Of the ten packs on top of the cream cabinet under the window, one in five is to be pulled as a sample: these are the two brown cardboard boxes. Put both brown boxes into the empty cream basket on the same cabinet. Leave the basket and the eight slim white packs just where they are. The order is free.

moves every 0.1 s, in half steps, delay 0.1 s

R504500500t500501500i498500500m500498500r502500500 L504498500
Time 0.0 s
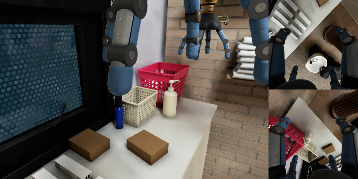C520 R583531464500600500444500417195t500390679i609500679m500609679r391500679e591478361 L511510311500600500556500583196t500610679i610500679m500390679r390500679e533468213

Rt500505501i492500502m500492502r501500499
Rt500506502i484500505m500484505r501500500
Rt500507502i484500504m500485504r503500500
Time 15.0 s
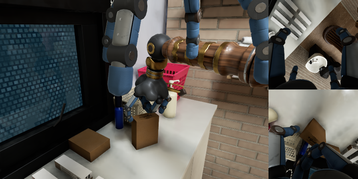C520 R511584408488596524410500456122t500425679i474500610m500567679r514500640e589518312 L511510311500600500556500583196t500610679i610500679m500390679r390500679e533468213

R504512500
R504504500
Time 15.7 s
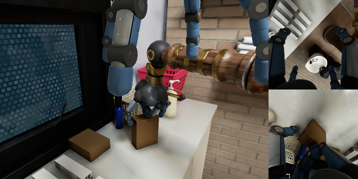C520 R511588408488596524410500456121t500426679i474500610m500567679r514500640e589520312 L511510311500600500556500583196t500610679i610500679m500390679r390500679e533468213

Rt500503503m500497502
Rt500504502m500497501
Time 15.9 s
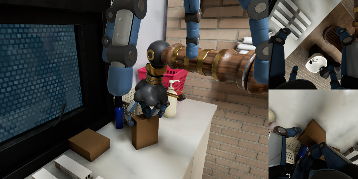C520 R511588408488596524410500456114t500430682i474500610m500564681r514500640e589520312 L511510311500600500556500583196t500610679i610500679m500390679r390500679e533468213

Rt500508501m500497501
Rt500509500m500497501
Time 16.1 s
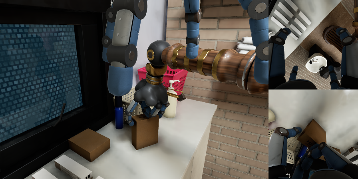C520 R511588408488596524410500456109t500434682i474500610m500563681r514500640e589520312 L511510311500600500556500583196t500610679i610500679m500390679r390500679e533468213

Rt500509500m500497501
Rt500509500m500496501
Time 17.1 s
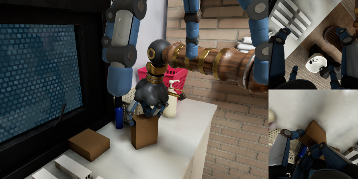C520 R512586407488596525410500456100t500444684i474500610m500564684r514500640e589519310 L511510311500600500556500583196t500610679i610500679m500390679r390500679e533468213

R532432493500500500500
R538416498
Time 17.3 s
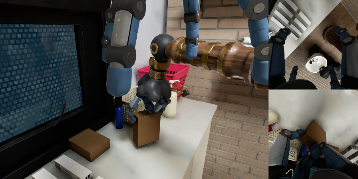C520 R514581407488596525410500456100t500444684i474500610m500564684r514500640e590517308 L511510311500600500556500583196t500610679i610500679m500390679r390500679e533468213

R542412504
R539410521500496500500
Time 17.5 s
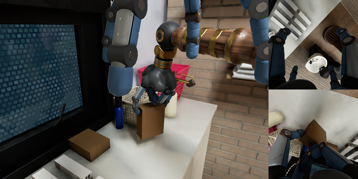C520 R519569407487596525410500456100t500444684i474500610m500564684r514500640e591510305 L511510310500600500556500583196t500610679i610500679m500390679r390500679e533468213

R532414540502490501500
R523424559502486501500
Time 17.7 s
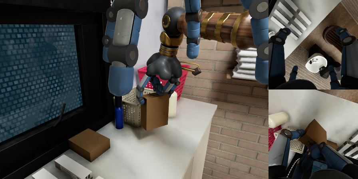C520 R523559410486596525412499453100t500444684i474500610m500564684r514500640e591504307 L511510310500600500556500583196t500610679i610500679m500390679r390500679e533468213

R511436576501482503500
R496452587503478504500
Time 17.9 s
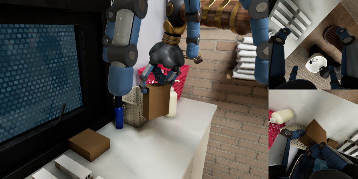C520 R523554416484596524414499448100t500444684i474500610m500564684r514500640e590501310 L511510311500600500556500583196t500610679i610500679m500390679r390500679e533468213

R488464592505476504500
R479474592506474505500
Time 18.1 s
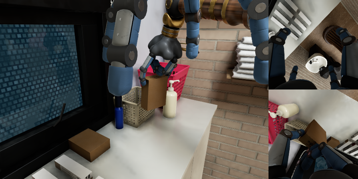C520 R521548429480595524421499439100t500444684i474500610m500564684r514500640e588496322 L511510311500600500556500583196t500610679i610500679m500390679r390500679e533468213

R472480591506474507500
R468486591506474507500
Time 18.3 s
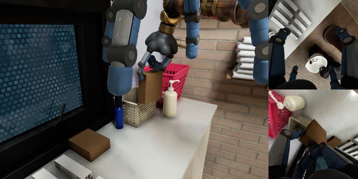C520 R517546439476594523427499431100t500444684i474500610m500564684r514500640e586494332 L511510311500600500556500583196t500610679i610500679m500390679r390500679e533468213

R463490591507474508500
R460494589507476508500
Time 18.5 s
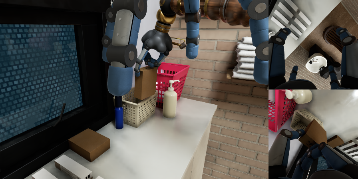C520 R513545449472593523435499424100t500444684i474500610m500564684r514500640e586494343 L511510311500600500556500583196t500610679i610500679m500390679r390500679e533468213

R457496586506480507500
R460496580506486505500
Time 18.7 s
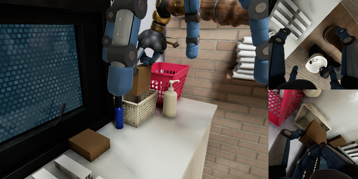C520 R507545458469593522441500419100t500444684i474500610m500564684r514500640e586494355 L511510311500600500556500583196t500610679i610500679m500390679r390500679e533468213

R462498571505490504500
R471500553502494505500
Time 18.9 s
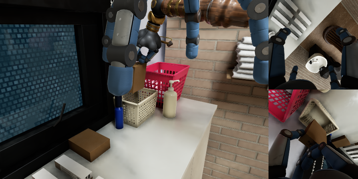C520 R504545465468592523443501418100t500444684i474500610m500564684r514500640e586494361 L511510311500600500556500583196t500610679i610500679m500390679r390500679e533468213

R482500533
R491498514
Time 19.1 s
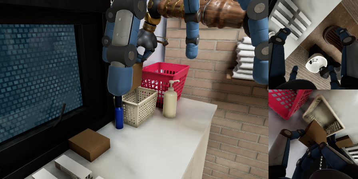C520 R500545470467592522445500417100t500444684i474500610m500564684r514500640e588495371 L511510311500600500556500583196t500610679i610500679m500390679r390500679e533468212

R499498502
R503498499
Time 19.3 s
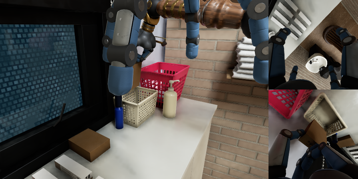C520 R499545471467592522445500417100t500444684i474500610m500564684r514500640e589495375 L511510311500600500556500583196t500610679i610500679m500390679r390500679e533468212

hold
hold
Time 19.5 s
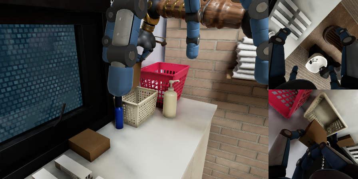C520 R499545471466591522445500417100t500444684i474500610m500564684r514500640e589495375 L511510310500600500556500583196t500610679i610500679m500390679r390500679e533468212

hold
hold
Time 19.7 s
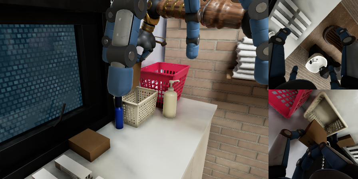C520 R499545471466591523445500417100t500444684i474500610m500564684r514500640e589495375 L511510311500600500556500583196t500610679i610500679m500390679r390500679e533468212

hold
hold
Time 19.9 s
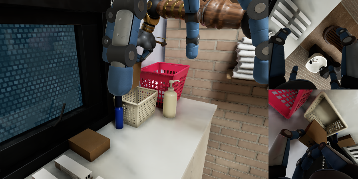C520 R499545472466591522445500417100t500444684i474500610m500564684r514500640e589495375 L511510311500600500556500583196t500610679i610500679m500390679r390500679e533468213

R508498497
hold
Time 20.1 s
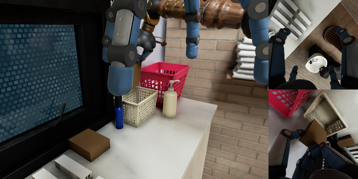C520 R499545471466591522445500417100t500444684i474500610m500564684r514500640e589495375 L511510311500600500556500583196t500610679i610500679m500390679r390500679e533468212

hold
hold
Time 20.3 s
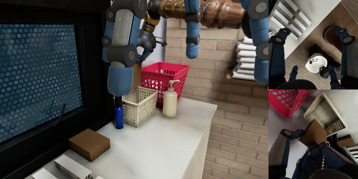C520 R499545471466591523445500417100t500444684i474500610m500564684r514500640e589495374 L511510310500600500556500583196t500610679i610500679m500390679r390500679e533468212

R504498500
R505506498
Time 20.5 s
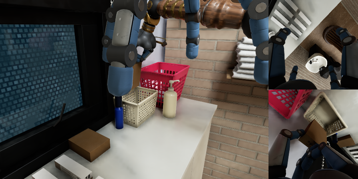C520 R499545471466591522445500417100t500444684i474500610m500564684r514500640e589495374 L511510311500600500556500583196t500610679i610500679m500390679r390500679e533468212

R507520499
R506542496499498497500
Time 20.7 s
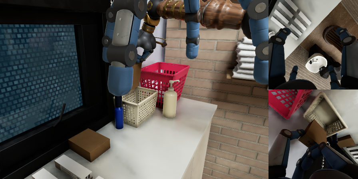C520 R500547471466591523445500417100t500444684i474500610m500564684r514500640e588496373 L511510311500600500556500583196t500610679i610500679m500390679r390500679e533468212

R505568494498498495500
R504590497496498494500
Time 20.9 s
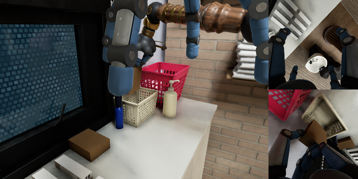C520 R500552471467592522445500416100t500444684i474500610m500564684r514500640e588498373 L511510311500600500556500583196t500610679i610500679m500390679r390500679e533468212

R498598504494498493500
R497592507494500493500
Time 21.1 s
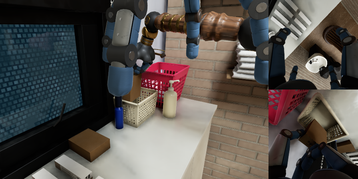C520 R499563470470593520446501416100t500444684i474500610m500564684r514500640e588503374 L511510310500600500556500583196t500610679i610500679m500390679r390500679e533468212

R499582506495500496500
R504566502496500498500
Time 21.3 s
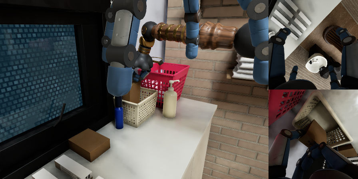C520 R498573471473594518446501416100t500444684i474500610m500564684r514500640e589508380 L511510311500600500556500583196t500610679i610500679m500390679r390500679e533468213

R505552498
R505536498
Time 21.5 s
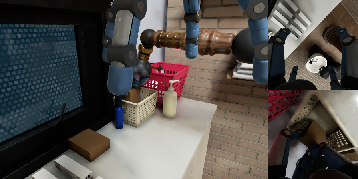C520 R498582472473595517446500416100t500444684i474500610m500564684r514500640e589514382 L511510311500600500556500583196t500610679i610500679m500390679r390500679e533468212

R505524498
R507510499
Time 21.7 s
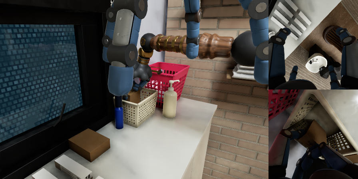C520 R498584471473595517446500416100t500444684i474500610m500564684r514500640e589515382 L511510310500600500556500583196t500610679i610500679m500390679r390500679e533468212

R506502501
hold
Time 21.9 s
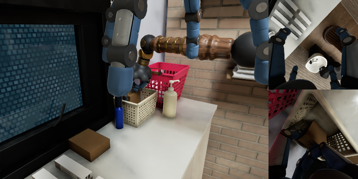C520 R498586471473595517446500416100t500444684i474500610m500564684r514500640e589516382 L511510311500600500556500583196t500610679i610500679m500390679r390500679e533468212

R506498501
hold
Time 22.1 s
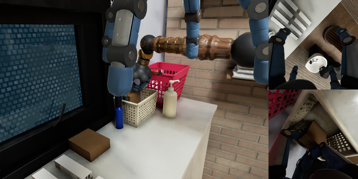C520 R498586472473595517446500416100t500444684i474500610m500564684r514500640e589516383 L511510311500600500556500583196t500610679i610500679m500390679r390500679e533468212

Rt500489500m500505500
Rt500488500m500507500
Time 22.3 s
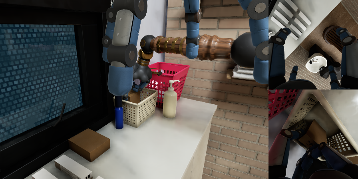C520 R498586472473595517446500416100t500444684i474500610m500564684r514500640e589516383 L511510311500600500556500583196t500610679i610500679m500390679r390500679e533468212

Rt500486500m500508500
R507498499t500493498m500503498
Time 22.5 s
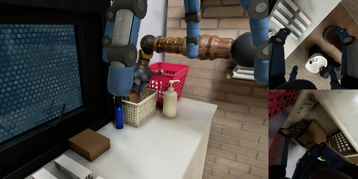C520 R498586471473595517446500416115t500434684i474500610m500569684r514500640e589516383 L511510311500600500556500583196t500610679i610500679m500390679r390500679e533468212

Rt500496497m500503498
Rt500496497m500503498
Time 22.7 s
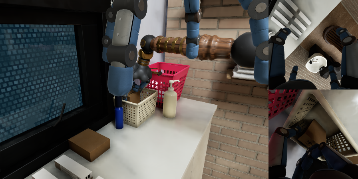C520 R498586471473595517446500416121t500430683i474500610m500570683r514500640e589516382 L511510311500600500556500583196t500610679i610500679m500390679r390500679e533468212

Rt500496497
Rt500497498m500501498
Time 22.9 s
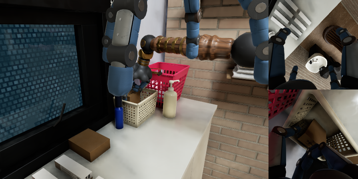C520 R498586471473595517446500416127t500426680i474500610m500573681r514500640e589516382 L511510311500600500556500583196t500610679i610500679m500390679r390500679e533468212

Rm500500499
Rm500499499
Rm500498499
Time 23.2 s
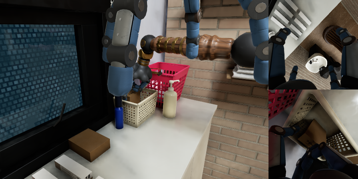C520 R498586471473595517446500416126t500425679i474500610m500571680r514500640e589516382 L511510311500600500556500583196t500610679i610500679m500390679r390500679e533468212

hold
Rm500498499
R508492497
R510480494
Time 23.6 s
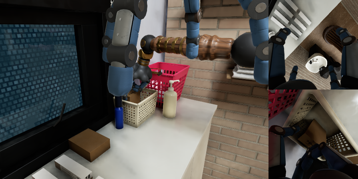C520 R498586471473595517446500416125t500425679i474500610m500570679r514500640e589516382 L511510311500600500556500583196t500610679i610500679m500390679r390500679e533468212

R514460484
R518440467
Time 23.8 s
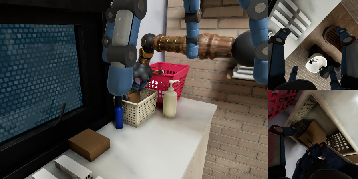C520 R499583471473595517446500416125t500425679i474500610m500570679r514500640e589515381 L511510311500600500556500583196t500610679i610500679m500390679r390500679e533468212

R518434444502500501500
R510438423e483482419
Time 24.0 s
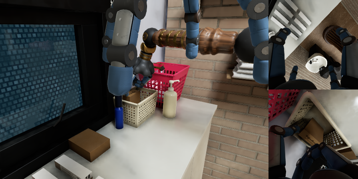C520 R501576467472595517446500416125t500425679i474500610m500569679r514500640e587511374 L511510311500600500556500583196t500610679i610500679m500390679r390500679e533468212

R502454408504502502500
R492474401504502502500
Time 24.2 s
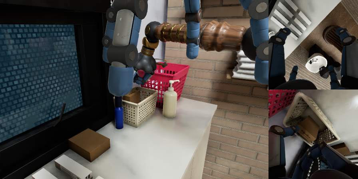C520 R501570457472594518446500416125t500425679i474500610m500569679r514500640e585508363 L511510310500600500556500583196t500610679i610500679m500390679r390500679e533468212

R482490398503502504500
R477504398505502504500
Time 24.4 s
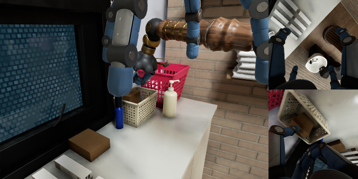C520 R499568443470593520445500417125t500425679i474500610m500570679r514500640e584507345 L511510310500600500556500583196t500610679i610500679m500390679r390500679e533468213

R475516399505502504500
R469524401504502506500
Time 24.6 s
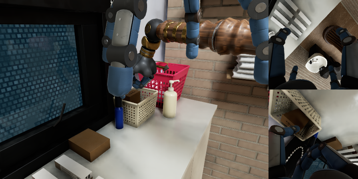C520 R496570432468592522444501417125t500425679i474500610m500570679r514500640e584508334 L511510311500600500556500583196t500610679i610500679m500390679r390500679e533468213

R466528404506504507500
R464534408506504507500
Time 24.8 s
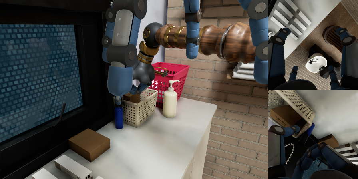C520 R492573421466591524443501418125t500425679i474500610m500570679r514500640e585511325 L511510311500600500556500583196t500610679i610500679m500390679r390500679e533468213

R461542413504502506500
R457546418504502506500
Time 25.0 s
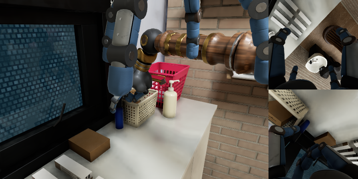C520 R487577412464590526442501418125t500425679i474500610m500570679r514500640e587515318 L511510310500600500556500583196t500610679i610500679m500390679r390500679e533468213

R454552425504502506500
R451556430504502506500
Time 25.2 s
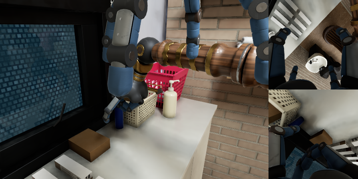C520 R483581405463589527442501419125t500425679i474500610m500570679r514500640e587517316 L511510310500600500556500583196t500610679i610500679m500390679r390500679e533468213

R447560439504500506500
R445562452502500505500
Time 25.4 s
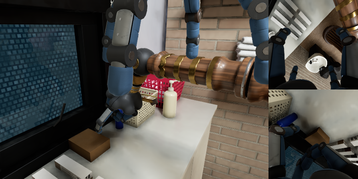C520 R475590396461587529441501419125t500425679i474500610m500570679r514500640e588524313 L511510311500600500556500583196t500610679i610500679m500390679r390500679e533468213

R452554471
R465540486
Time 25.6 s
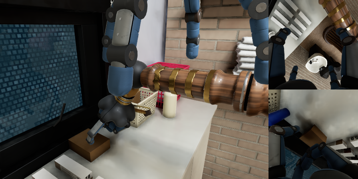C520 R471595392460587530441501420125t500425679i474500610m500570679r514500640e588527315 L511510310500600500556500583196t500610679i610500679m500390679r390500679e533468213

R479524497
R494508499
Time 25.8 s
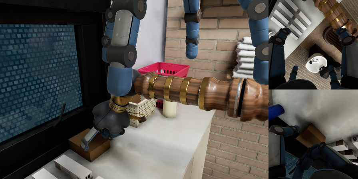C520 R467600391460587530441501420125t500425679i474500610m500570679r514500640e587530319 L511510311500600500556500583196t500610679i610500679m500390679r390500679e533468213

R502500501
hold
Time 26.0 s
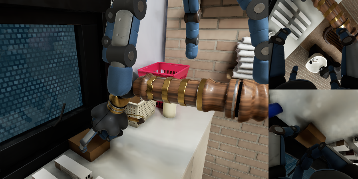C520 R466600391460587530441500419125t500425679i474500610m500570679r514500640e587530320 L511510311500600500556500583196t500610679i610500679m500390679r390500679e533468213

hold
hold
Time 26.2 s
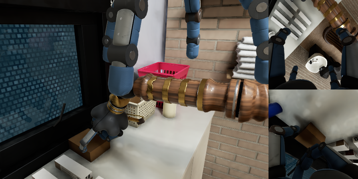C520 R466600391460587530441500419125t500425679i474500610m500570679r514500640e587530320 L511510310500600500556500583196t500610679i610500679m500390679r390500679e533468213

hold
hold
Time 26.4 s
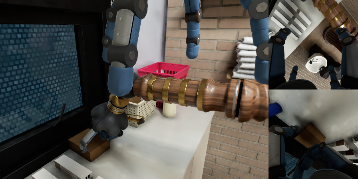C520 R466600391460587530441500419125t500425679i474500610m500570679r514500640e587530321 L511510310500600500556500583196t500610679i610500679m500390679r390500679e533468213

hold
R504496502
hold
